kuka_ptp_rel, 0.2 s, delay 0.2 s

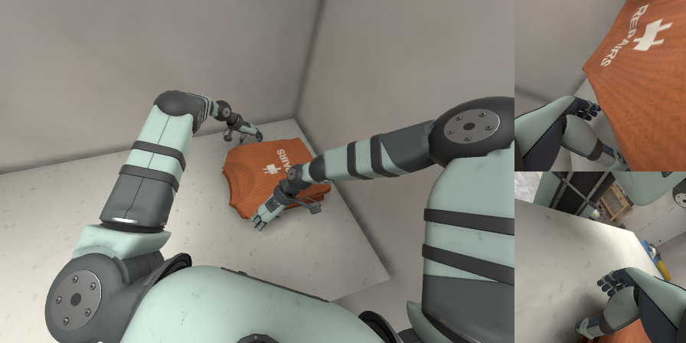R joints 123 1 36 113 -4 -31 -110, 305 28 47, 0 0 -100, -73 68 0, 63, tips 12 1 104, 18 77 105, 3 77 105, -11 77 102. L joints 108 5 -18 58 -54 -21 -35, 620 185 47, 0 2 -100, -50 87 2, 81, tips 13 8 104, 18 -87 105, 3 -87 105, -11 -88 102. Torso joints 686. Base. Head 15 56. Camera 124 19 607, 54 14 -83, 26 -97 0

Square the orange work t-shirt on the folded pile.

R: PTP_REL {A1 -0.54, A2 -0.43, A3 0.05, A4 -1.67, A5 -0.05, A6 -0.97, A7 0.14}
R: GRIP(63.4)
L: PTP_REL {A1 1.00, A2 -1.00, A3 -0.46, A4 2.65, A5 0.14, A6 1.40, A7 -0.71}
